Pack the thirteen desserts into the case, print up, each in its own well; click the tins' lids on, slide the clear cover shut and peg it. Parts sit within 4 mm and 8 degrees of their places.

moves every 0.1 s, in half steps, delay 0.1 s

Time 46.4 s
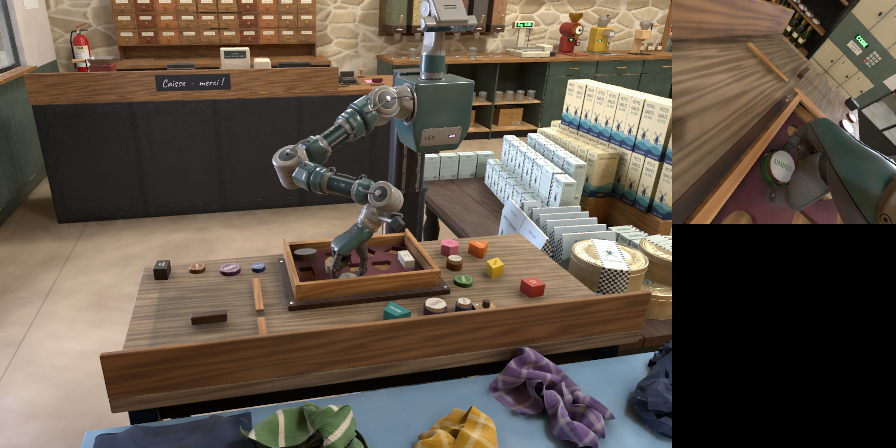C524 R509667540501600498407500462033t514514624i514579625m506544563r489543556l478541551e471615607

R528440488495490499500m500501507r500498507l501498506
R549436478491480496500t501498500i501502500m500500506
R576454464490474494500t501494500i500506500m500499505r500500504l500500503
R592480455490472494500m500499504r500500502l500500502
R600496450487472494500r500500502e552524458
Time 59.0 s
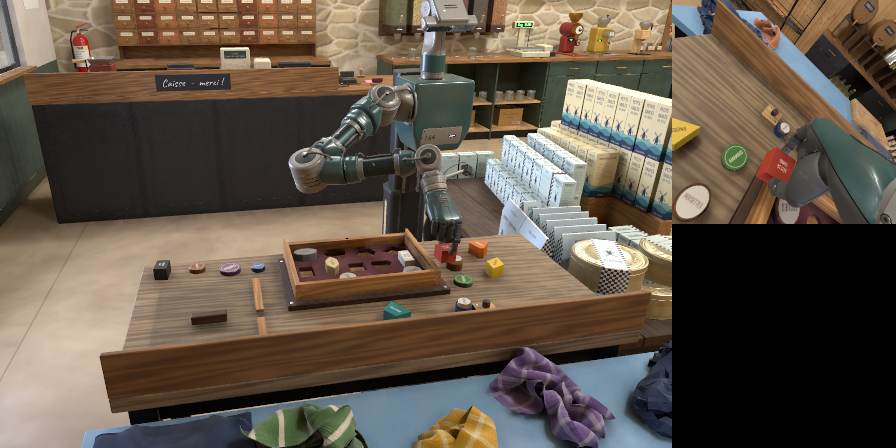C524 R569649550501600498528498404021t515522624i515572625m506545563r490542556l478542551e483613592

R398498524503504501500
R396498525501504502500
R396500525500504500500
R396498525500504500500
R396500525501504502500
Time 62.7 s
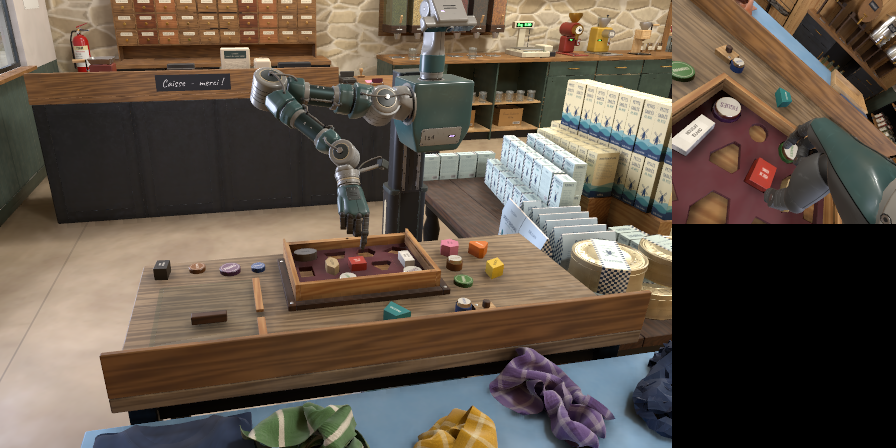C524 R517649562502600500521500402041t515508624i515585625m506544574r490541564l478539558e453566635

Rl501500501
hold
R502500503l500500501
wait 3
B499498500
B496491500
R501500502499500498500 B493482500
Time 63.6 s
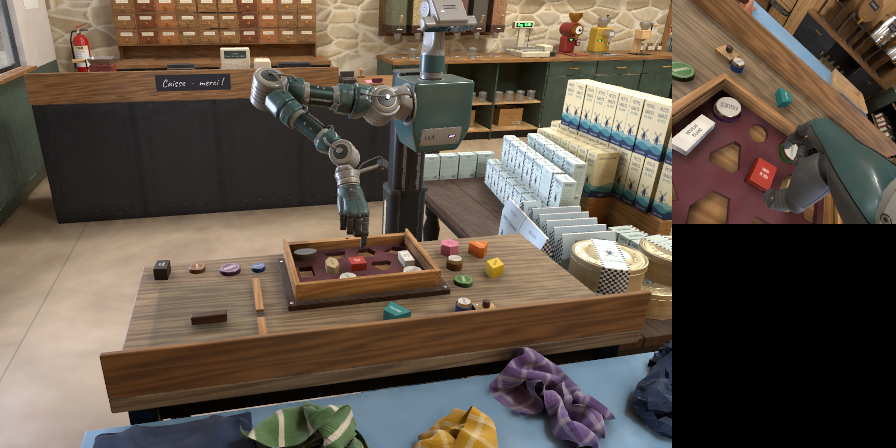C524 R517650562502600500521500402042t515508624i515585625m506544574r490541566l479539560e453566635

B489473500
B486466500
B483460500
B482456500
B481454500
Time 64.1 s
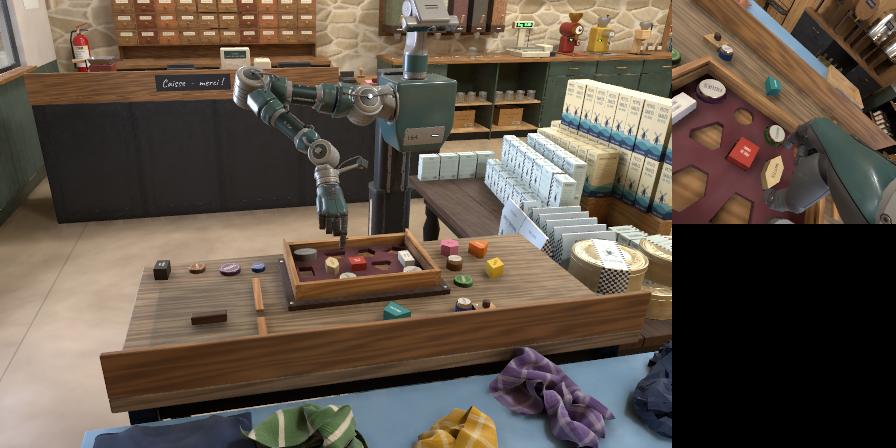C524 R501650564503600500521500402042t515508624i515585625m506544574r490541566l479539560e437566637

B481455500
B482458501
B484462501
B487467500
B490475500
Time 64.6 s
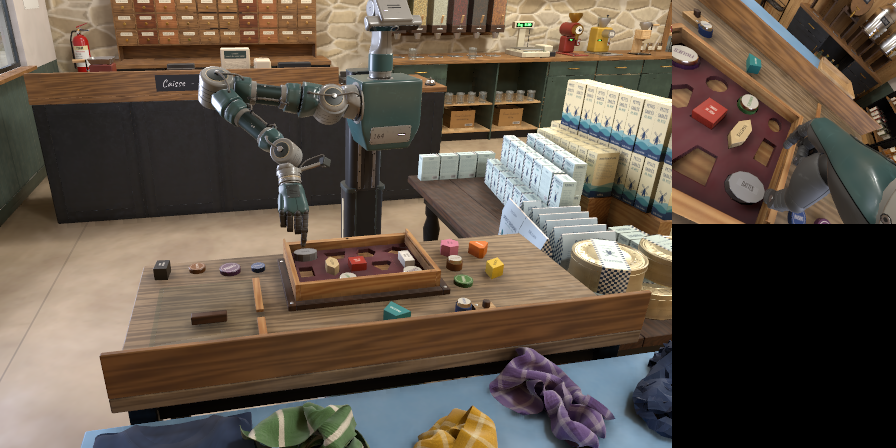C524 R476650567503600500522499402042t515508624i515585625m506544574r490541566l479539560e413566639

B493484500
B497493500
hold
hold
hold
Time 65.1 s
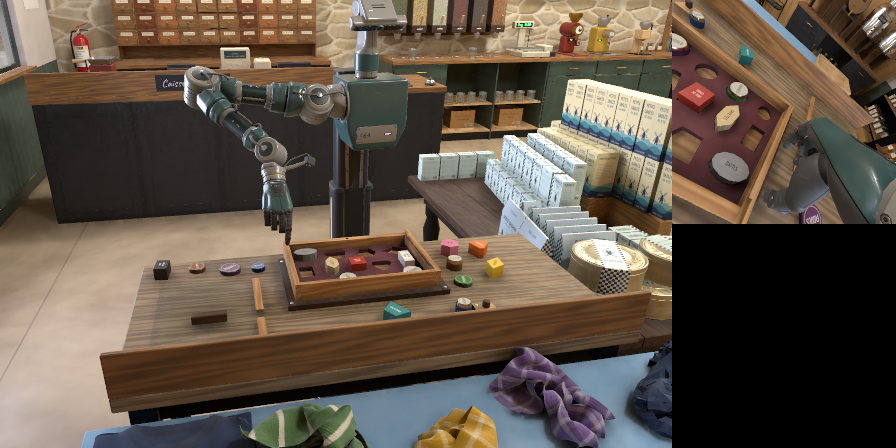C524 R468649568503600500521499402042t515508624i515585625m506544574r490541566l479539560e404566640

hold
hold
hold
hold
hold
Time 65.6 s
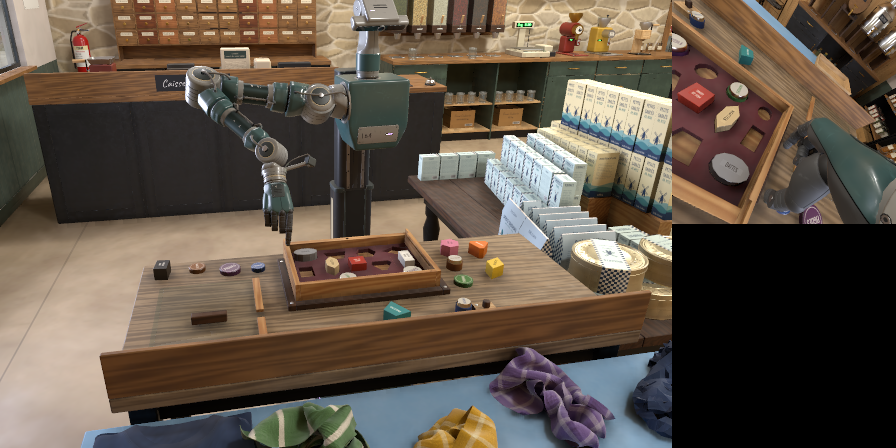C524 R468650567503600500521500402042t515508624i515585625m506544574r490541566l479539560e405566640

R486500499
R464500498500502500500
R437502496
R417502494498504501500
R402502491
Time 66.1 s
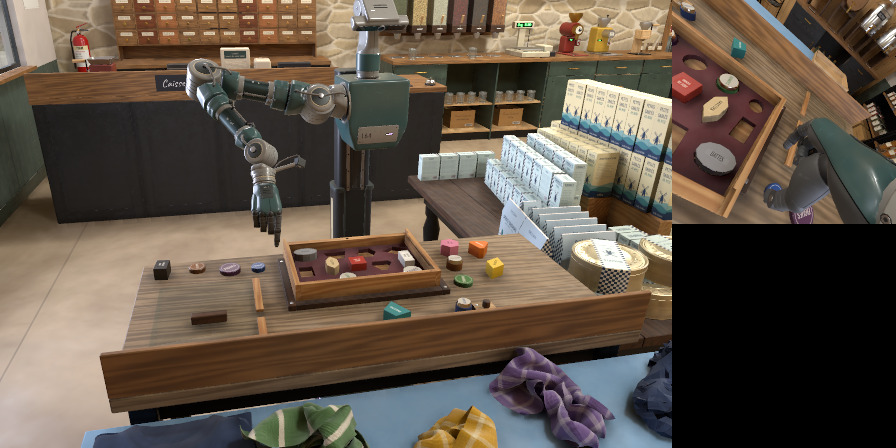C524 R459650566503600500520500402042t515508624i515585625m506544574r490541566l479539560e405562643

R397504491501504502500
R396504490501504502500
R402504488500504500500
R420502491498504501500
R439500495
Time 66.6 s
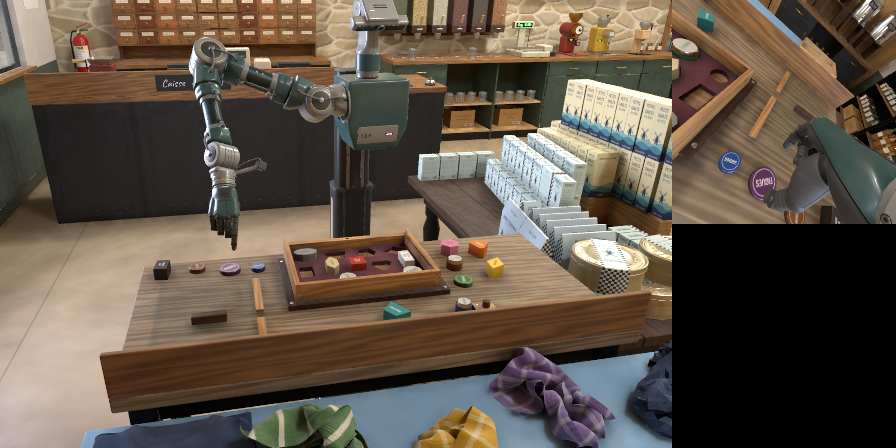C524 R432651563502600500517500401042t515508624i515585625m506544574r490541566l479539560e409548645

R449500496498502501500
R450502495499502503500e544460430
R435504492500504500500e536482435
R412504492500504500500e531496435
R400504492501504502500e521512441
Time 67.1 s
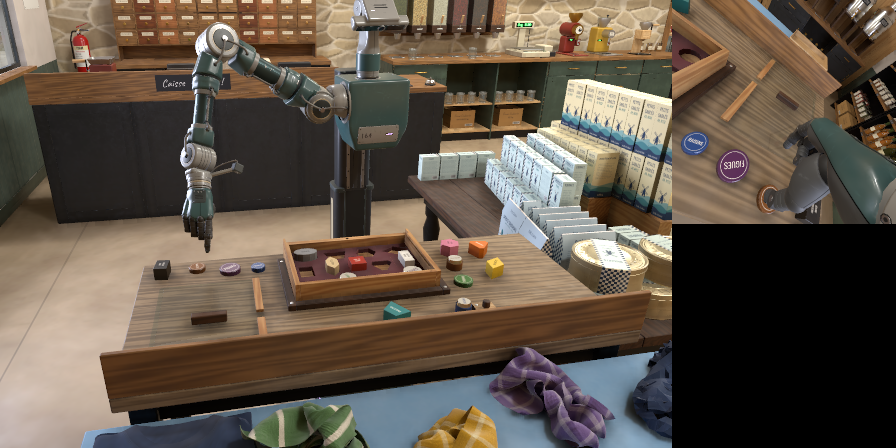C524 R416652561502600499514499401042t515508624i515585625m506544574r490541566l479539560e420536629

R397504491499504503500e506526452
R400506492498504501500
R408512494498504501500
R434520495
R461524497
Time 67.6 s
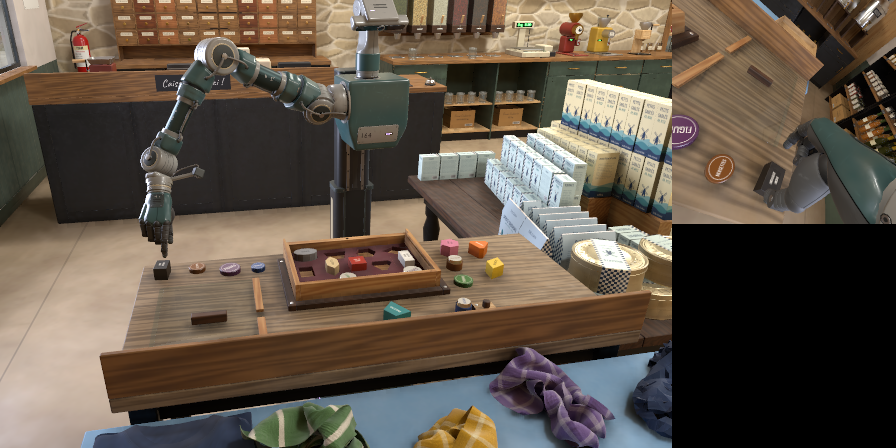C524 R390655558501600499511499401042t515508624i515585625m506544574r490541566l479539560e422542617

R484516500499502503500
hold
hold
hold
hold
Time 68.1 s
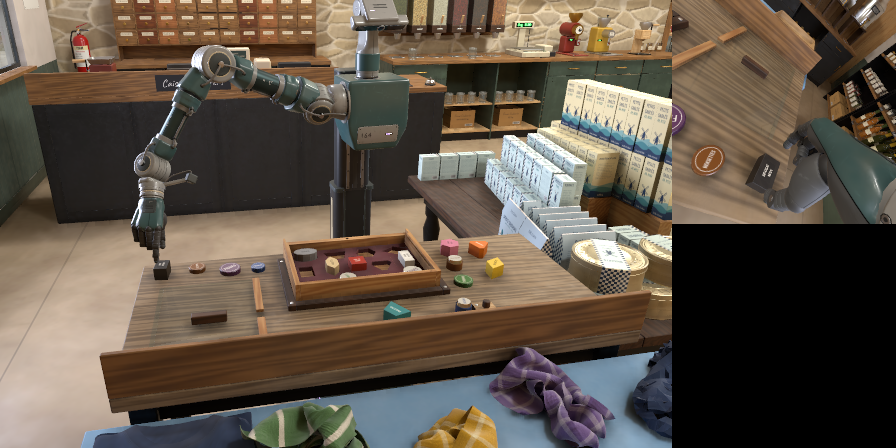C524 R386658557500600499510499401042t515508624i515585625m506544574r490541566l479539560e420547617

hold
R503518505499500498500
R505536509t500502500i500497500
R503546510t500508500i500491500
R501540506500500500500t500511500i500488500
R502524503t500511500i500493500
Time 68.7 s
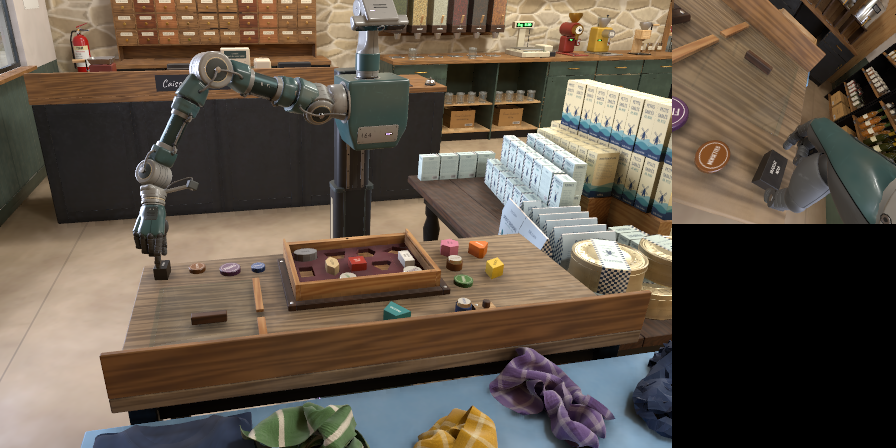C524 R387664558501600499510499401038t515510624i515582625m506544574r490541566l479539560e417552618

Rt500499500i500499500
Rt500507499i501490499m500500498r500500499l500500499
Rt501517497i502480496m500500497r500500497l501500497
Rt502525495i503475494m500500497
Rm500500497r500500497
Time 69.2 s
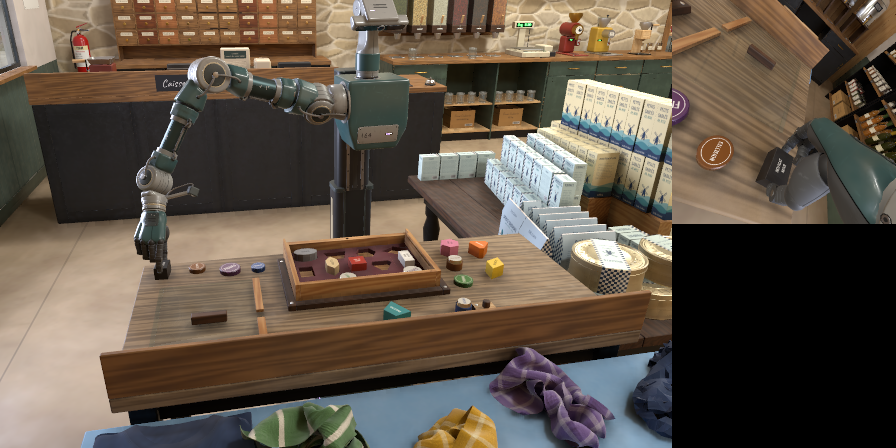C524 R387667558501600499510499401029t515515624i515575625m506544573r490541565l479539559e416554618

Rt502527494i503474493m500500497r500500497l501500498
Rm500500497l500500498
Rm500500497r500500497l500500498
Rm500500497r500500497l500500498
hold
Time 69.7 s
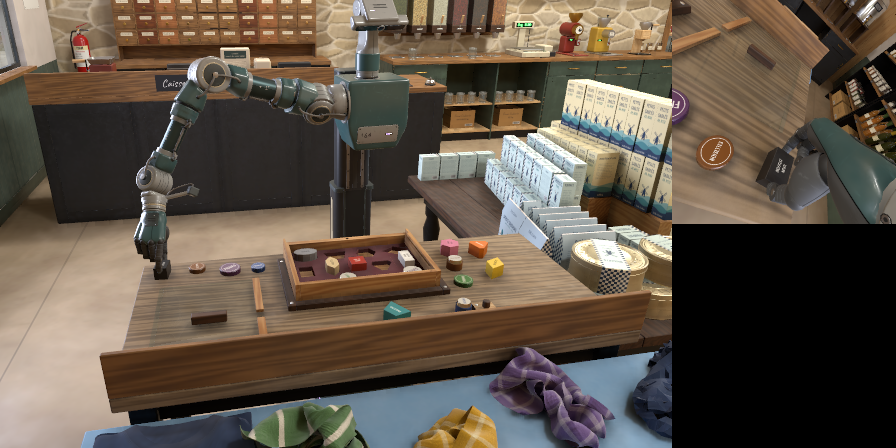C524 R387667558501600499510499401028t515516624i514575625m506544568r490540560l479539555e416554618

Rm500500497r500501497l500501498
hold
hold
R504478502m500501498r499501499l500501499
R504456502
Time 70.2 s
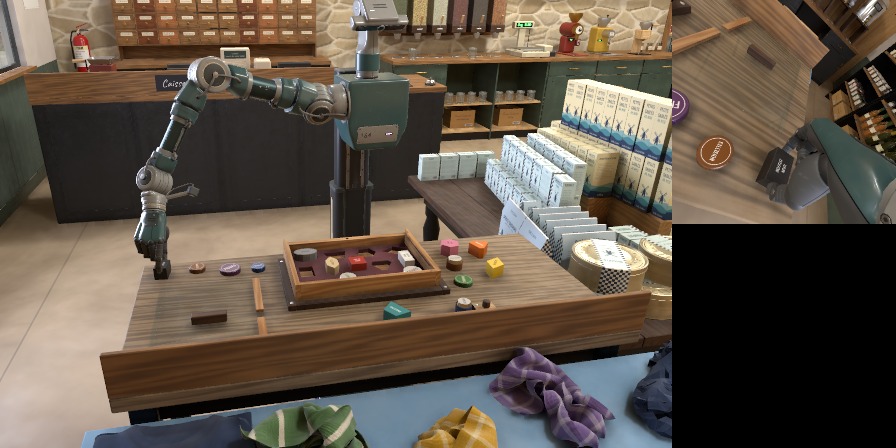C524 R387667558501600499510499401028t515516624i514575625m506544564r490541557l479540552e416554618

R504428502e531450486
R509412504
R538416501
R567436500500498500500
R593466500500496500500
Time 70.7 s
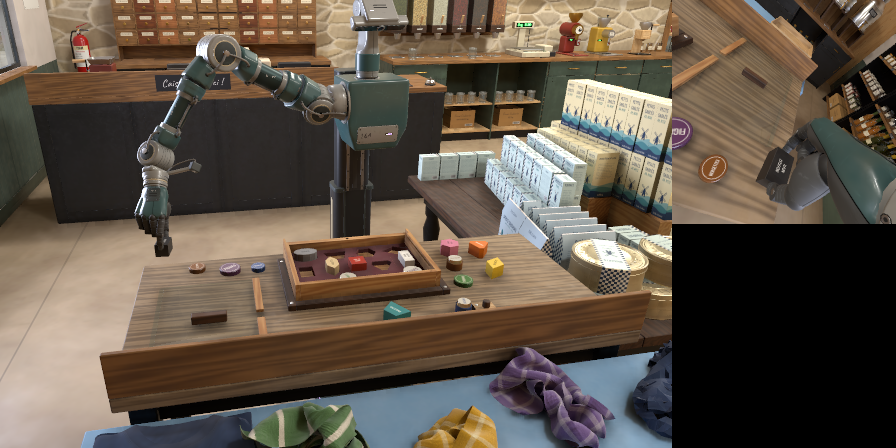C524 R392649558501600499510499401028t515516624i514575625m506545563r490542556l478541552e424540617

R606488498
R611500499502496499500
R610500497e494490525
R607500499500496500500e478504537
R602500500
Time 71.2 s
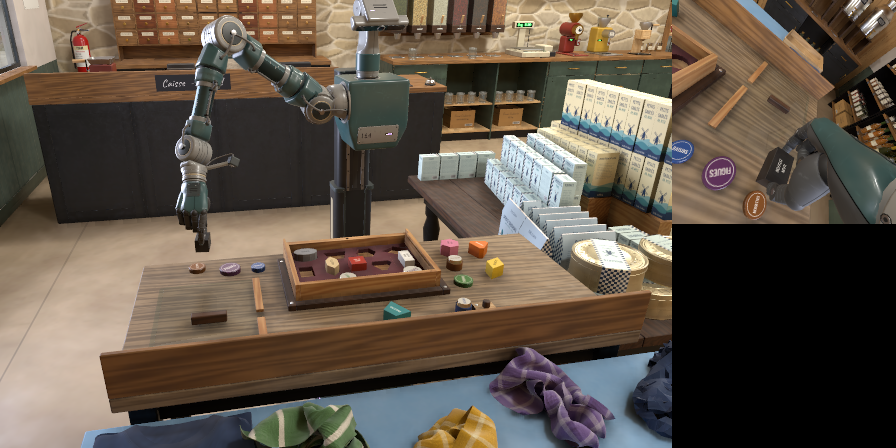C524 R419646557501600500513500401028t515516624i514575625m506545563r490542556l478541552e426530624

R599500502499496498500
R594500502e431586560
R595502499500496500500e452580529
R605502496e468572501
R612500496500496500500e476572484
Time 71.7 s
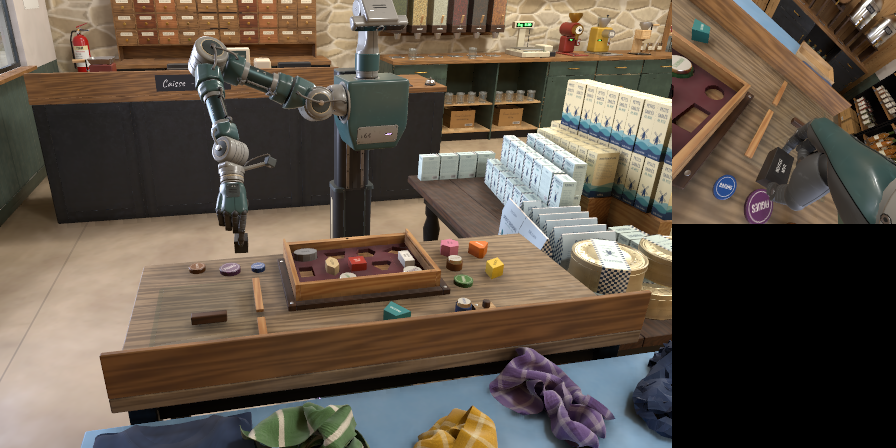C524 R444646556501600499517499401028t515516624i514575625m506545563r490542556l478541552e411546640

R612498496
R612500496500496500500t501526494i505473493r500501499l500501499
R613500498500496500500
R604510499
R585534498500498500500
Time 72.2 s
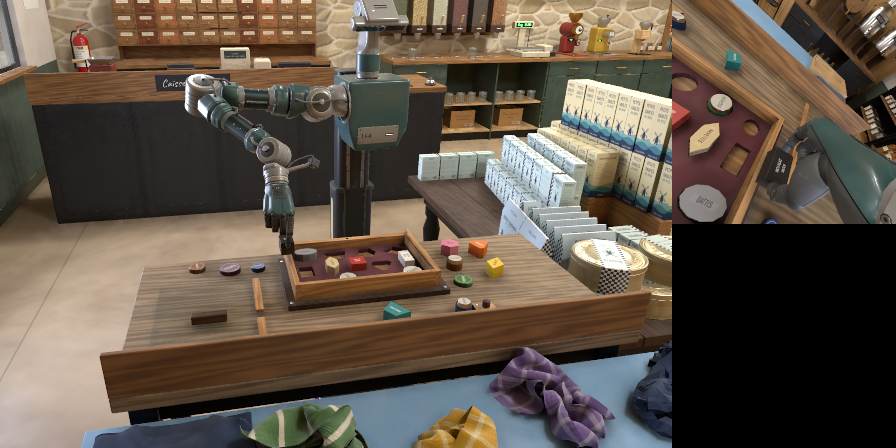C524 R473646555501600500520499402028t514516624i516575625m506545563r490543556l478542551e406570631

R561552501
R530554503498498501500
R508540505
R500520504
hold
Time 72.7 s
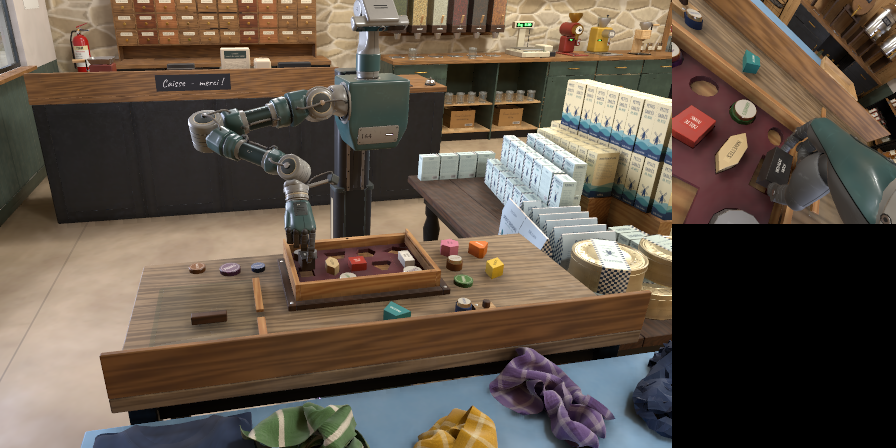C524 R483658555500600499521499402028t514516624i517575625m506545563r490543556l478542551e409594625

Rt504527494i502474493
hold
R501500502500502500500
R501506502501506497500
R499514503500508496500
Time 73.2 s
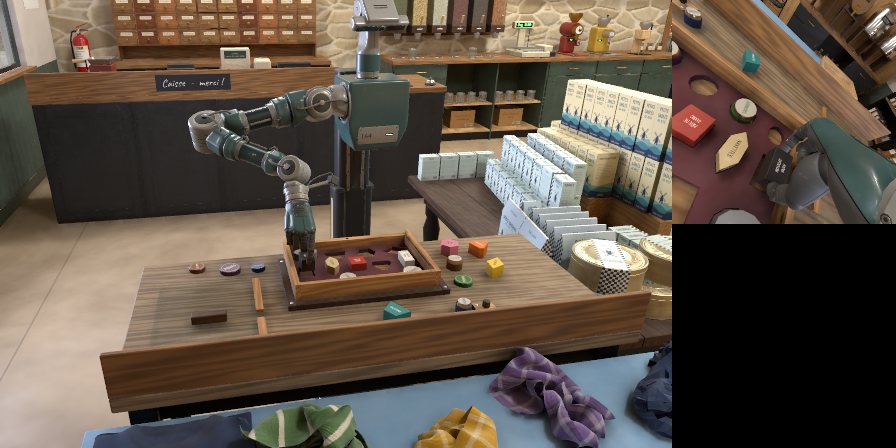C524 R483658554501600499520499402028t515516624i516575625m506545563r490543556l478542551e409595625

R500520504500508496500
R500524504
R502524503500502500500
R501518502
hold
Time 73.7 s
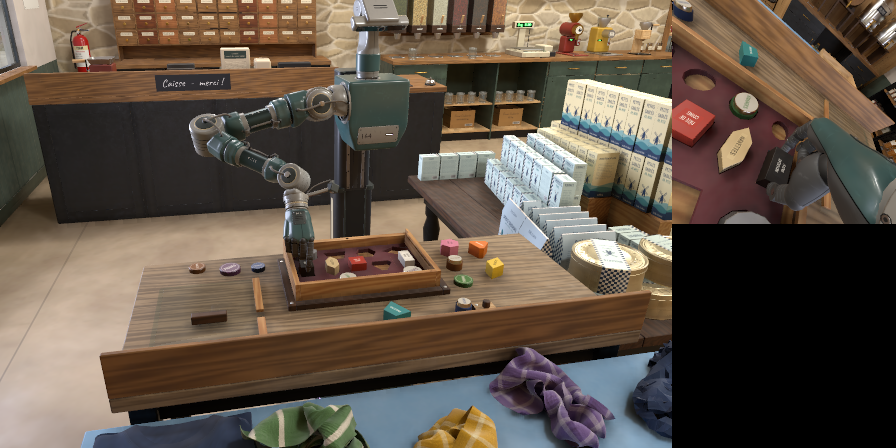C524 R483664555503600499515499401028t515516624i516575625m506545563r490543556l478542551e409597625

hold
hold
R501502502t502516498i501484497
Rt500503500i500497500
R502502503t500499500i500501500
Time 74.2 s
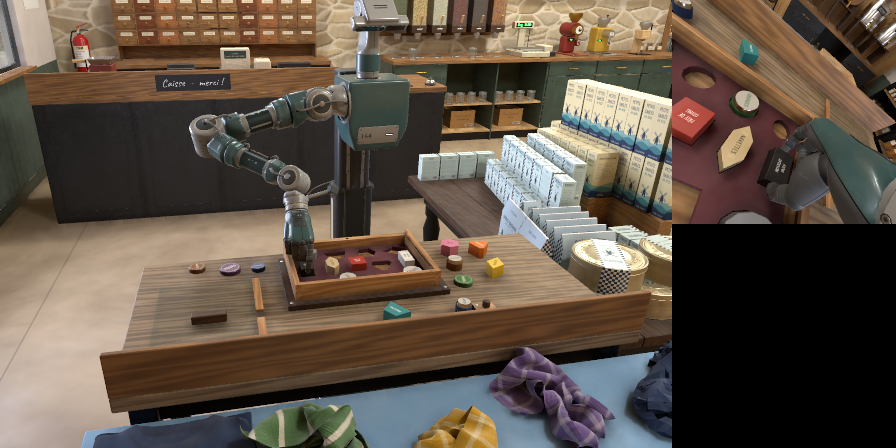C524 R483665555503600499516499401029t515516624i516575625m506545563r490543556l478542551e410598625

Rt500499500i500501500
Rt500498500i500502500
R501498502t500498500i500502500
R503484501t500495500i500505500m500499503r500499502l500499502
R507466496t500497500i500505500m500499507r500499503l500499503
R523448484500492500500m500499509r500498507l501498506
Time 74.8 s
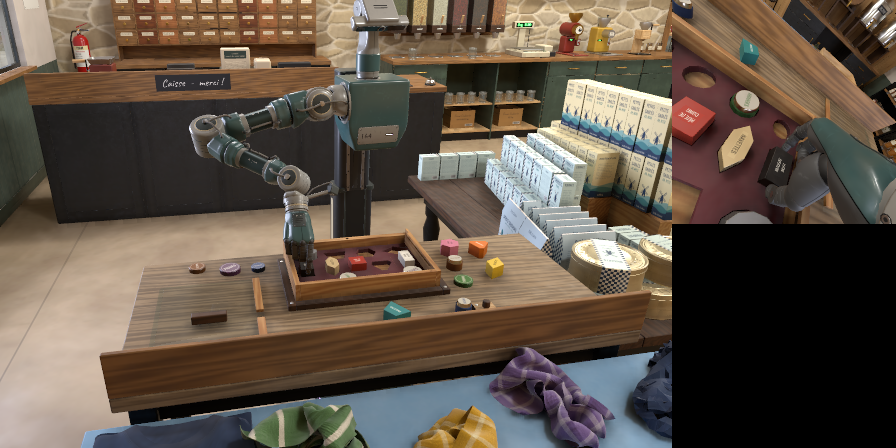C524 R483664555503600499515499401035t515512625i516579626m506544563r490542556l478542551e409598625

R541442467500482500500t500499500i499503500r500500505l501499503
R558458449500478500500t500498500m500500505r500499503l501498504
R570480437499476503500r500500502l501499503
R578496432499476503500i500501500r500500502
R579498434498476501500r500500502
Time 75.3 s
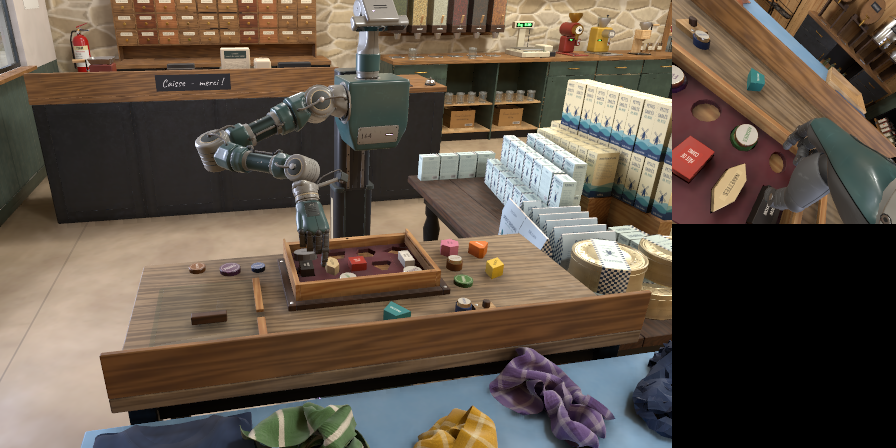C524 R493653544503600500529499404040t515509625i515584626m506543573r490541562l479539557e417609616

R578498435500476500500r500500502l500500501
R575498434500474500500
R577500433498474501500r500500502
R577500433498476501500
R577500433498476501500
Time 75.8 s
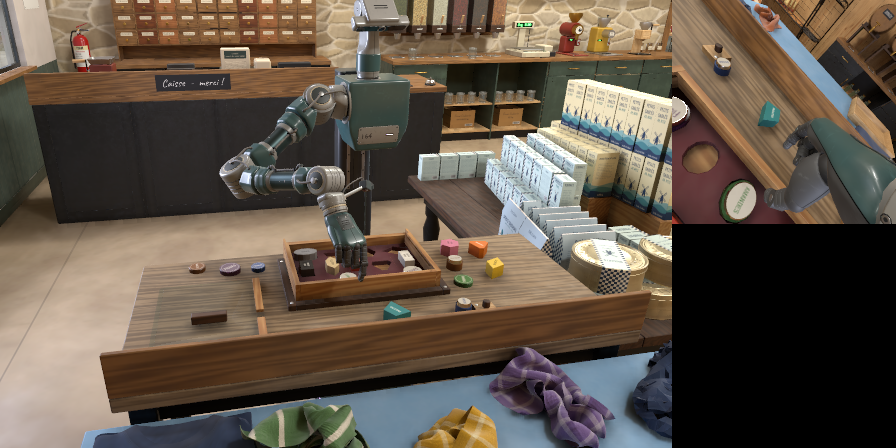C524 R513653526501600501551500414041t515508625i515585626m506543574r490541565l479539559e438621599

R577500433497476499500
R573504435497478499500
R566510442497480499500
R546518461497486499500
R527522479498492501500
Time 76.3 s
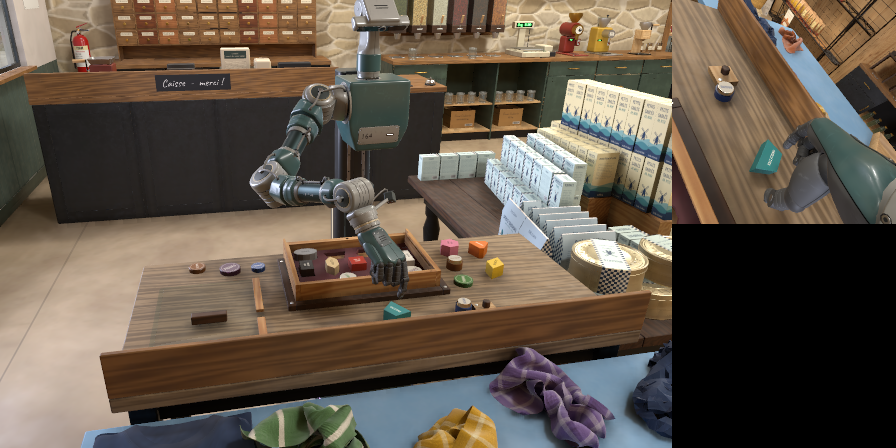C524 R533655508501600500568500426041t515508625i515585626m506543574r490541566l479539559e461621586

R509516492
hold
R499500503
hold
R502502503
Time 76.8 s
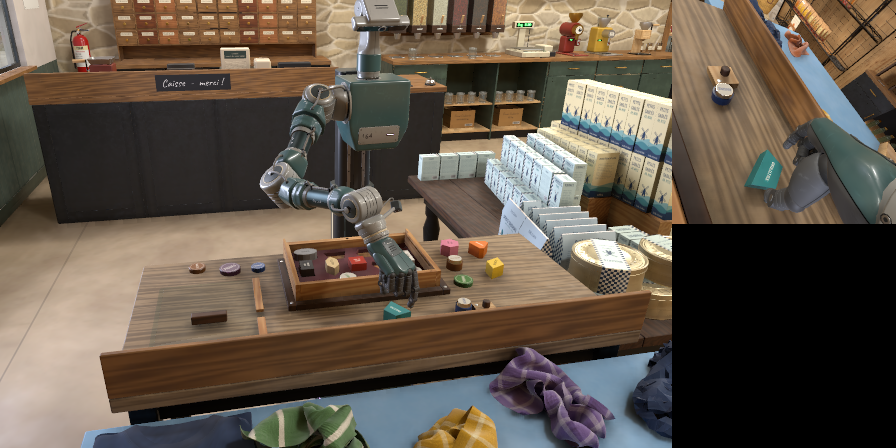C524 R536658505501600500570499429041t515508625i515585626m506543574r490541566l479539559e466621584

R500514504497500499500
R499530505t500502500i500498500
R496538505t500507500i500492500
R498538504t500511500i500489500
R502522503t500511500i500489500
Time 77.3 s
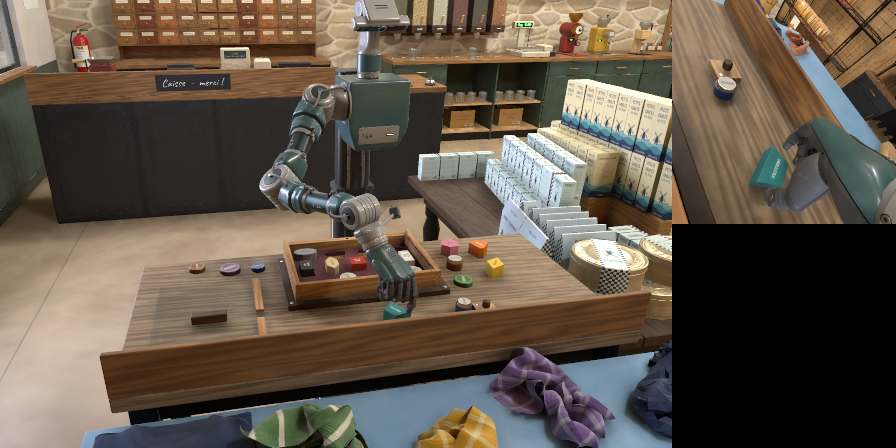C524 R536663505501600499570498429038t515510625i515582626m506543574r490541566l479539559e465623585

R502508503t500504500i500499500
R502500503t501506499i501491498m500500499r500500499l500500499
Rt502516497i502481496m500500497r500500497l501500497
Rt502523495i503474493
Rt502523495i503476494m500500497r500500497
Rt502526494i503474493m500500497r500500497l501500497
Rt502526494m500500497
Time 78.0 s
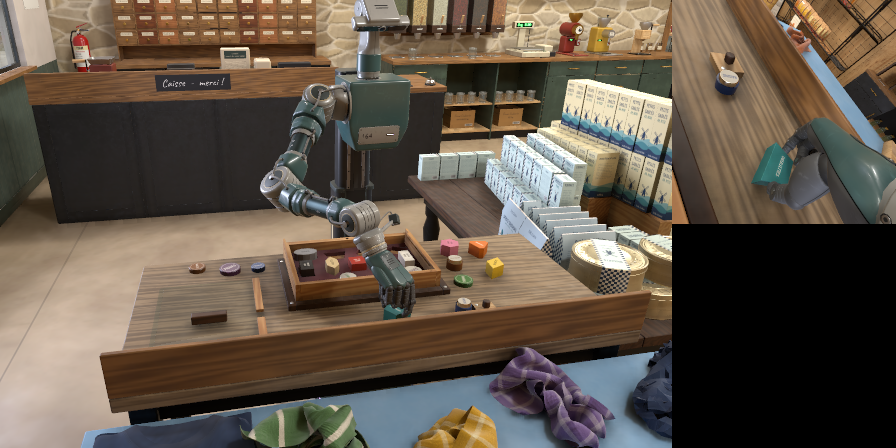C524 R536666505501600499570498429026t515517624i515574625m506543571r490541563l479539557e466625586

R502496503i504474493m500500497r500500497
R501480502m500500497r500500497l500500498
R499460503
R497430511500494500500m500500497r500501497l500501498
R490416527500486500500
